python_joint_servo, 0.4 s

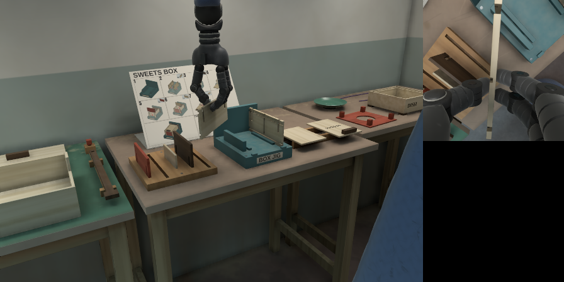R joints 124 15 -124 79 -73 36 -70, 887 -79 205, 0 0 -100, -77 -64 0, 1, tips 0 -13 176, 15 10 178, -15 10 177. Torso joints 544. Base. Camera -27 364 467, 84 -40 -35, -44 -89 -4
arm.servo_j([2.171, 0.261, -2.160, 1.381, -1.274, 0.637, -1.214])
arm.gripper.move(0.001)
arm.move_thumb(0.000, -0.013, 0.176)
arm.move_index(0.015, 0.010, 0.178)
arm.move_middle(-0.015, 0.010, 0.177)
torso.move(0.544)
base.move(0.000, 0.000, 0.000)

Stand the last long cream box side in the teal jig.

arm.servo_j([2.165, 0.296, -2.159, 1.387, -1.288, 0.621, -0.702])
arm.gripper.move(0.000)
arm.move_thumb(0.000, 0.012, 0.162)
arm.move_index(0.015, -0.008, 0.169)
arm.move_middle(-0.015, -0.009, 0.168)
